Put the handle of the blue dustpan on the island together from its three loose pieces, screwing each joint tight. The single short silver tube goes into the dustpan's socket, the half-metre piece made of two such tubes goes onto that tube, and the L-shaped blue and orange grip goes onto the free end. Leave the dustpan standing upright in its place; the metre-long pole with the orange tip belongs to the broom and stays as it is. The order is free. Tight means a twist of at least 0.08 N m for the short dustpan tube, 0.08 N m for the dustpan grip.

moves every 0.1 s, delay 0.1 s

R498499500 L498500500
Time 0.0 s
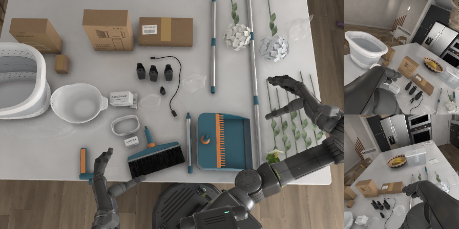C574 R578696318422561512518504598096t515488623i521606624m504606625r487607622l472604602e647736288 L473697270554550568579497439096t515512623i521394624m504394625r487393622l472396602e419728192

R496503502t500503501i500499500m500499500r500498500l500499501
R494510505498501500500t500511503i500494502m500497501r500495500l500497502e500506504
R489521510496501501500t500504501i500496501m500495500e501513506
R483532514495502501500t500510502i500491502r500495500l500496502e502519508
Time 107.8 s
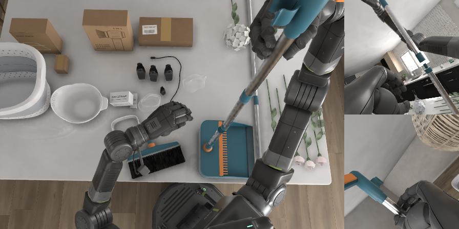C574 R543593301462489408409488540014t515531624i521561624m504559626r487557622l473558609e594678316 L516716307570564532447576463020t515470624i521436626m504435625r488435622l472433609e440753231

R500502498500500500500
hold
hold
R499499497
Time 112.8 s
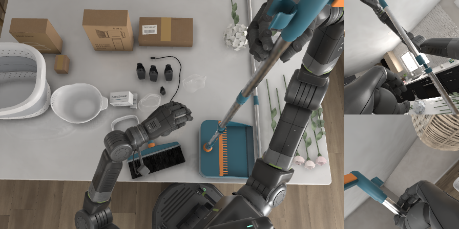C574 R542594301462488408409486540013t515532624i521562624m504559625r487557621l473558609e596681318 L516716307570564532447576463020t515470624i521436626m504435625r488435622l472433609e440753231

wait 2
Rt498516495i500495499m501493497r501498499
R501499497t498515495
Rt498514495i500496499
R501498497
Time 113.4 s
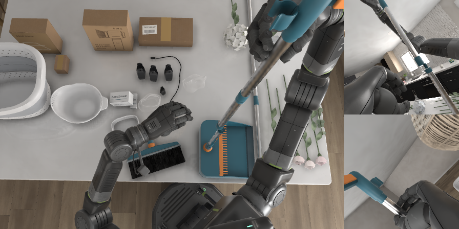C574 R543595300462488408409486540014t514531624i521562625m504559625r488558622l473558609e596681318 L516716307570564532447576463020t515470624i521436626m504435625r488435622l472433609e440753231

R501498497t498513496r500498500
R501499496i500497499
hold
Rt499513496m500493497r500497499
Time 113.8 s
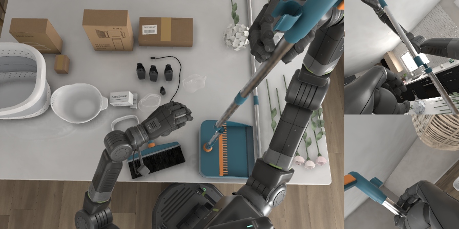C574 R543595300462488408409486540014t514531624i521561625m504559625r488558622l473558609e597681318 L516716307570564532447576463020t515470624i521436626m504435625r488435622l472433609e440753231

hold
hold
hold
hold
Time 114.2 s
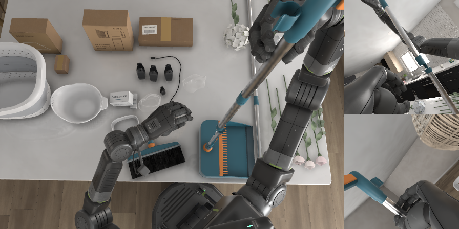C574 R543595300462488408409486540014t514531624i521562625m503559625r487557622l473558609e597681318 L516716307570564532447576463020t515470624i521436626m504435625r488435622l472433609e440753231

hold
hold
hold
hold
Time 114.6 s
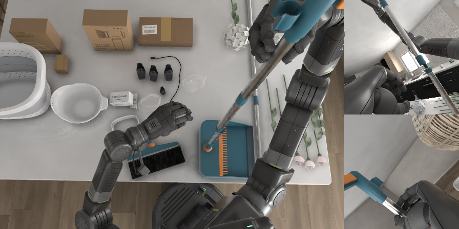C574 R543595300462488408409486540014t514531624i521562625m503559625r487557622l473558609e597681318 L516716307570564532447576463020t515470624i521436626m504435625r488435622l472433609e440753231

hold
hold
hold
hold
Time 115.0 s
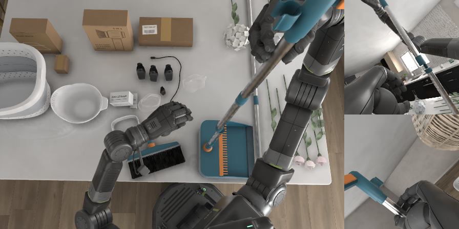C574 R543595300462488408409486540014t514531624i521562625m503559625r487557622l473558609e597681318 L516716307570564532447576463020t515470624i521436626m504435625r488435622l472433609e440753231

hold
hold
hold
hold
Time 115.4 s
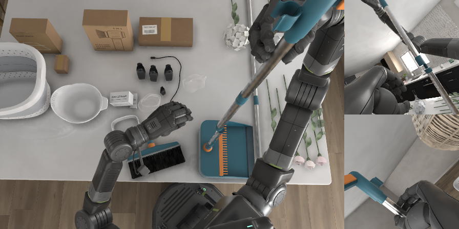C574 R543595300462488408409486540014t514531624i521562625m503559625r487557622l473558609e597681318 L516716307570564532447576463020t515470624i521436626m504435625r488435622l472433609e440753231

hold
Rt500513496m501494497r501497499
hold
hold
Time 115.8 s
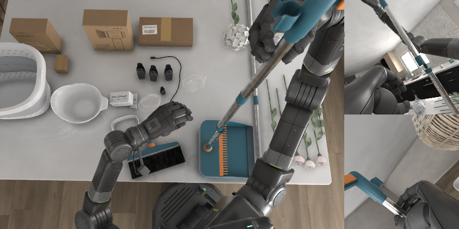C574 R543595300462488408409486540014t514531624i521562625m504559625r488557622l473558609e597681318 L516716307570564532447576463020t515470624i521436626m504435625r488435622l472433609e440753231

hold
hold
R500498498 L501496498498500499500t500501500
L501491498495501498500t500502500i500498500m500499500r500499500l500499500
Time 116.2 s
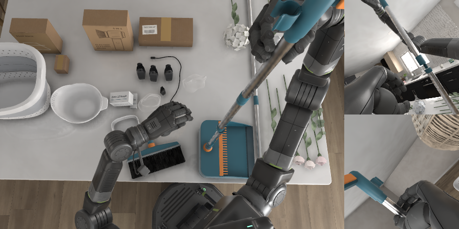C574 R543595300462488408409486540014t515531624i521562625m504559625r488557622l473558609e597681318 L516716306570564531448576462020t515470624i521436626m504435625r488435622l472433609e440753231

R500498497 L502485499491501497500
R500498497 L504480500487501497500t500503500i500497500m500498500r500497500l500497500
R500497497 L505477500484502496500m500498500
L504475499483502495500t500502500i500498500m500497500r500497500l500497500
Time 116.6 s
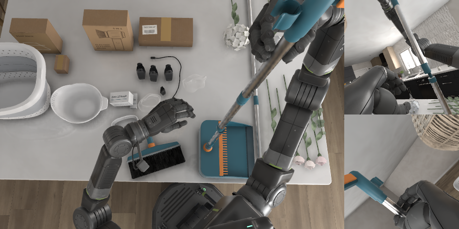C574 R543594300462488408409486540014t515531624i521562625m504559625r488557622l473558609e597681318 L517710307573565520450572452025t515473624i521433626m504434625r488433622l472431609e441747233

R500497497 L504474499483502494500t500502500i500498500
L504474499483501495500t500502500i500498500m500498500r500498500l500498500
L505475499482501495500t500502500i500498500m500498500r500498500l500498500
L505475499482502495500t500503500i500498500m500498500r500498500l500498500
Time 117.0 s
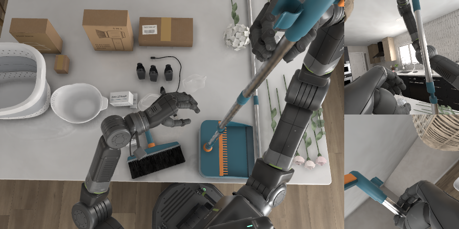C574 R543593300462488408409486540014t515531624i521562625m504559625r488557622l473558609e596680317 L519699306579562501454561435030t515475624i521431626m504431625r488430622l472428609e443736237

R500498498 L505475499483502495500i500498500m500498500r500498500l500498500e508474508
L505475499483502495500t500503500i500498500m500498500r500498500l500498500e507472504
L505476499483502495500i500497500m500497500r500498500l500497500e505471501
L505476499483502495500t500502500r500498500e506468501
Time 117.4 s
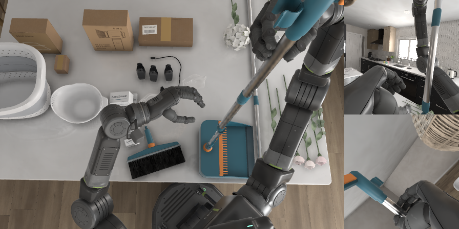C574 R543593300462488408409486540014t515531624i521562625m504559625r488557622l473558609e596680317 L522689306583554483455545423035t515478624i521428626m504428625r488428622l472426609e446725240

L504476499483501495500t500503500i500497500m500497500r500497500l500497500e507470501
L504475499483501494500e509472502
Rt501513496m500494498 L505476499482502494500t501503500i500498500m500498500r500497500l500498500e511474501
L505476499483502495500i500498500m500498500l500498500e513474502
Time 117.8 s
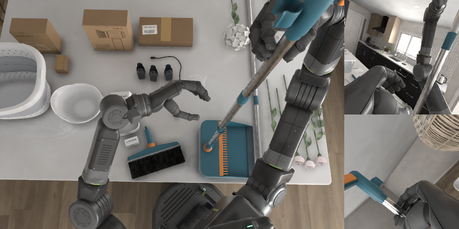C574 R543593300462488408409486540014t515531624i521562625m504559625r488557622l473558609e596680317 L524678306586540469456527414041t514481624i521425626m504425625r488425622l473423609e448713240

L506476498483502495500t500503500i500498500m500498500r500498500l500498500e513475500
L506478497484501495500i500498500m500498500l500498500e512477500
R500499497 L509482495487501496500e510481499
L513486493490501497500t500499500i500501500m500501500l500501500e507484498
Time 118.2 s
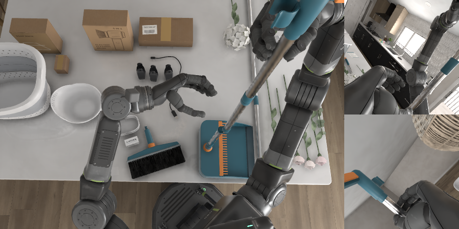C574 R543593300462488408409486540014t516531624i521562625m504559626r488557622l473558609e596680317 L526668305587525458455508411046t515484624i521423626m504423625r488422622l473420609e453702240

L518492490t500499500i500501500m500501500l500501500e503487497
L521496487498500500500r500501500l500502500e499490494
L522499487t500499500i500501500m500501500l500501500e499493495
L520499488r500502500
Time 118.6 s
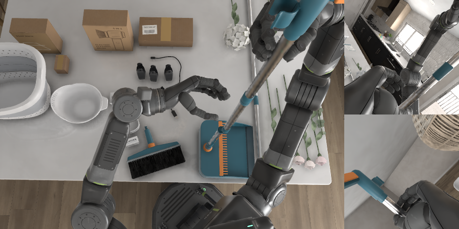C574 R543593300462488408409486540014t516531624i521562625m504559626r488557622l473558609e596680317 L535665302587520456454502411045t515483624i521424626m504423625r488423622l473422609e454696238

L514499491t500495500i500503500m500502500
L508498494t500499500i500501500m500501500
L503499497
Rt499512496 Li500499500
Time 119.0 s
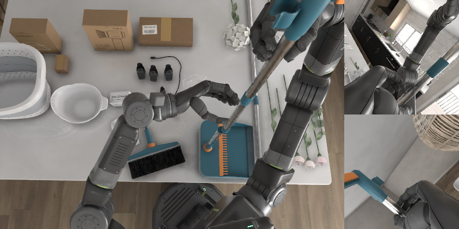C574 R543593300462488408409486540014t516531624i521562625m504559626r488557622l473558609e596680317 L540665299587520456455502411040t515480624i521426626m504425625r488424622l473422609e454695237

hold
hold
hold
hold
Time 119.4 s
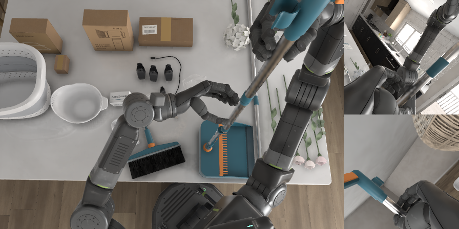C574 R543593300462488408409486540014t516531623i521562625m504559626r488557622l473558609e596680317 L540665299587520456454503411042t515481624i521425626m504425625r488424622l473422609e454695237

L499499497
hold
hold
hold
L503499498i500501500r500504500l500504500
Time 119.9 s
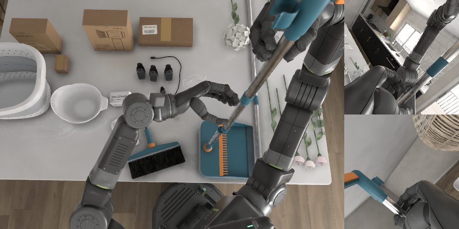C574 R543593300462488408409486540014t516531623i521562625m504559626r488557622l473558609e596680317 L540665299587521456455503411042t515481624i521425626m504425625r488424622l473422609e454695237

L506499498t500496500i500504500m500501500r500507500l500507500
L505499497t500498500i500503500m500502500r500502500l500502500
Lt500496500i500506500m500505500r500505500l500505500
Lt500496500i500506500m500505500r500505500l500505500
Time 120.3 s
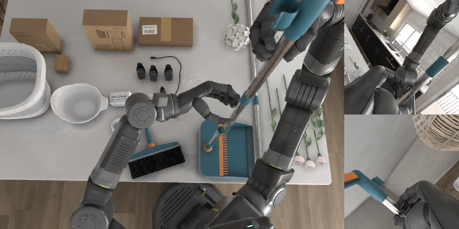C574 R543593300462488408409486540014t516531623i521562625m504559626r488557622l473558609e596680317 L542665299587521456454502411038t515479624i521428626m504426625r488429622l473427609e454695238

Li500506500m500505500
Rt498512497 Lt500496500i500506500m500505500r500505500l500505500
Lt500496500i500506500m500505500r500505500l500505500
Lt500496500i500506500m500505500r500505500l500505500
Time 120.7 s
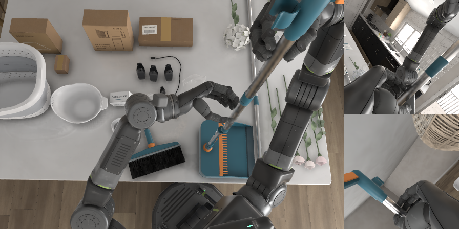C574 R543593300462488408409486540014t515531624i521562625m504559626r488557622l473558609e596680317 L541665299587521456454503411027t515475624i521435626m504432625r488435622l473432609e454695238

Lt500496500i500507500m500505500r500505500l500505500
Lt500496500i500507500m500505500r500505500l500505500
Lt499500500i500502499m500505500r500505500l500505500
Lm500505500r500505500l500505500
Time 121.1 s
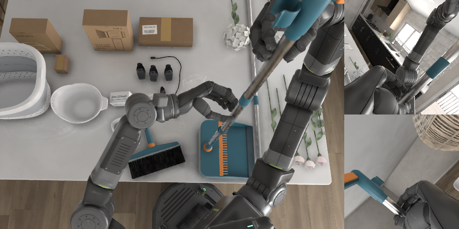C574 R543593300462488408409486540014t515531624i521562625m504559626r488557622l473558609e596680317 L541665299587521456454503411018t515472625i521441627m504439625r488441622l472439609e454695238

Lm500505500r500505500l500505500
Lt500499500m500506500r500505500l500505500
Lt500496500m500501500r500502500l500502500
Lt501490498i500503499m500501499l500501500
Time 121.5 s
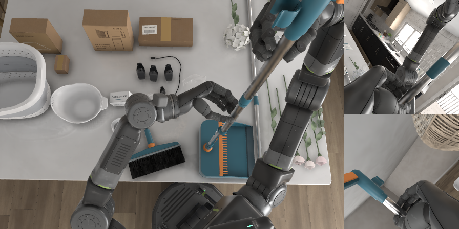C574 R543593300462488408409486540014t515531624i521562625m504559626r488557622l473558609e596680317 L541665299587521456454502411016t515474625i521441625m504444626r488447622l472445609e454695238

Lt501484496i499506498m500502498
Lt501484495i499508497m501505497
hold
Lt501485496i500509497m501507497r500502499l500501500
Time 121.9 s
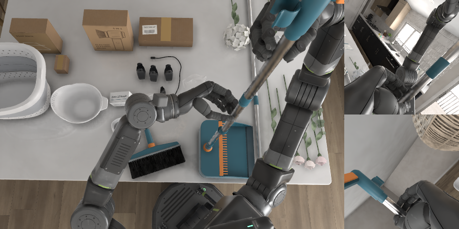C574 R543593300462488408409486540014t515531624i521562625m504559626r488557622l473558609e596680317 L541665299587521456454503411013t515470624i521442625m504443626r488448622l472446609e454695238

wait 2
L500499500
R500500498 L500500501
R500501498 L500501502
R500501498 L499501502
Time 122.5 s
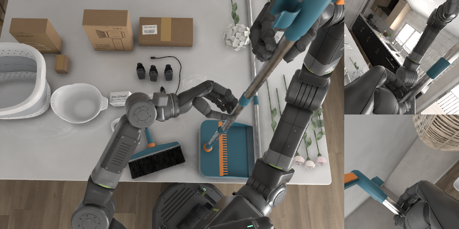C574 R543594300462488408409486540014t515531624i521562625m504559626r488557622l473558609e596680318 L541666299587521456455503411013t515471624i521442625m504443626r488449621l472447609e455695238

hold
R499499497
hold
hold
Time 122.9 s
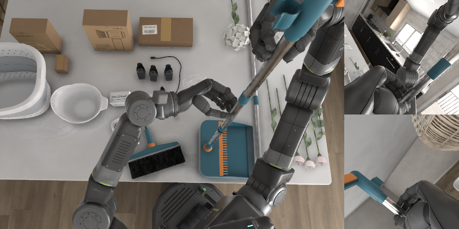C574 R543594300462488408409486540014t515531624i521562625m504559626r488557622l473558609e597680318 L541666300587521456454503411013t515471625i521442625m504443626r488449621l472447609e455696239

hold
hold
R500500498 L500500499
hold
R500500498 L500500498
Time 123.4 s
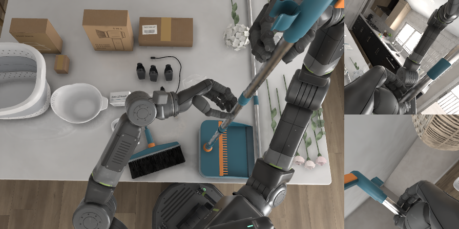C574 R543594300462488408409486540014t515531624i521562625m504559626r488557622l473558609e597681318 L541666301587521456454503411013t515471625i521442625m504443626r488449621l472447609e455696239

hold
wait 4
L500499499
hold
R500500497 L500500498
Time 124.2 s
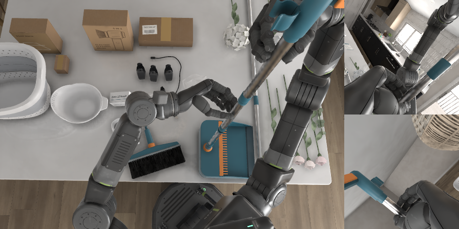C574 R543595300462488408409486540014t515531624i521562625m504559626r488557622l473558609e597681318 L541666301587521456455503411013t515471625i521442625m504443626r488449621l472447609e455696239

R500501497 L500501498
R500502498 L499502498
R499502498 L499502498
R499502498 L500502498
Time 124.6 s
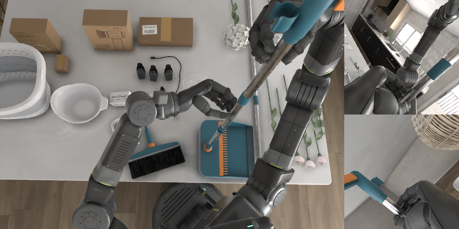C574 R543595300462488408409486540014t515531624i521562625m504559626r488557622l473558609e597682318 L541667301587521456454503411013t515471625i521442625m504444626r488449621l472447609e455696239

R500502498 L500502498
R500503498 L500503498
R500503497 L500503498
R500502497 L500502498
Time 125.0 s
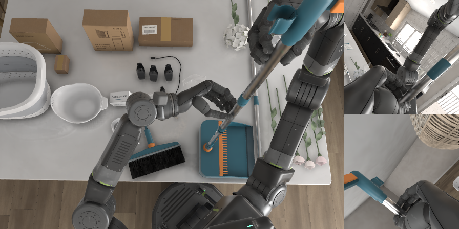C574 R543597300462488408409486540014t515531624i521562625m504559626r488557622l473558609e598683319 L541669301587521456454503411013t515471625i521442625m504444626r488449621l472447609e454697239

R500502497 L499502498
hold
R500498499 L500498499
hold
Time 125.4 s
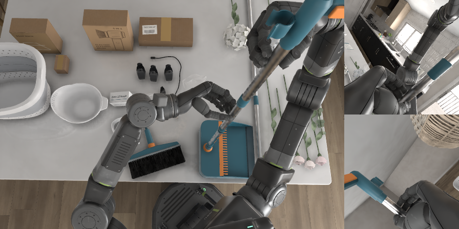C574 R543598299462488408409485540014t515531624i521562625m504559626r488557622l473558609e599684320 L541669300587520456455503411013t515471625i521442625m504443626r488448621l472447609e454698239

hold
hold
hold
hold
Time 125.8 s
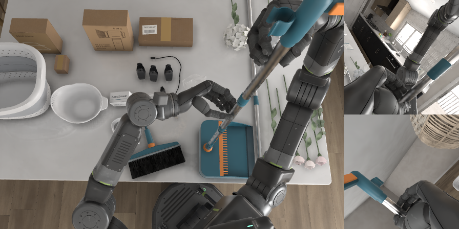C574 R543597300462488408409486540014t515531624i521562625m504559626r488557622l473558609e599684319 L541669301587521456454503411013t515471625i521442625m504443626r487448621l472447609e454698239

R500499498 Lt500491498i500504499m500504499r500501500
Lt500499500i500501500m500501500r500501500
Lt500501500i500499500m500499500r500499500l500499500
Lt500501500i500498500m500498500r500498500l500498500
Lt500502499m500498499r500497500l500497500
Lt500502500i500497500m500497500r500496500l500496500
